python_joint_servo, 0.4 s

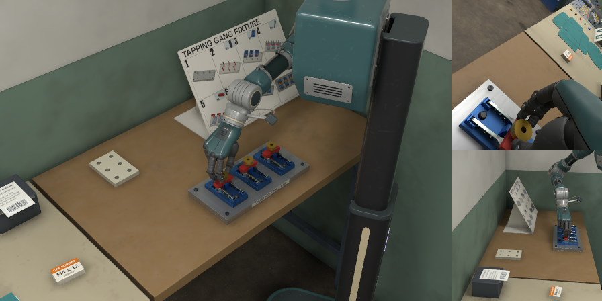R joints 26 44 -76 118 37 -42 -3, 303 20 82, 1 5 -100, 27 96 5, 22, tips 16 29 125, 24 67 126, 6 66 125, -10 43 56, -22 41 51. Torso joints 862. Base. Camera -167 1181 1159, 29 -73 -62, -93 -37 0
arm.servo_j([0.457, 0.768, -1.332, 2.059, 0.654, -0.736, -0.055])
arm.gripper.move(0.022)
arm.move_thumb(0.016, 0.029, 0.125)
arm.move_index(0.024, 0.067, 0.126)
arm.move_middle(0.006, 0.066, 0.125)
arm.move_ring(-0.010, 0.043, 0.056)
arm.move_little(-0.022, 0.041, 0.051)
torso.move(0.862)
base.move(0.000, 0.000, 0.000)

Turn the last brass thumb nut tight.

arm.servo_j([-0.080, 0.510, -0.982, 2.158, -0.248, -1.131, 0.725])
arm.gripper.move(0.008)
arm.move_thumb(0.016, 0.037, 0.122)
arm.move_index(0.023, 0.061, 0.124)
arm.move_middle(0.007, 0.062, 0.123)
arm.move_little(-0.021, 0.041, 0.051)
base.move(0.000, 0.000, -0.001)
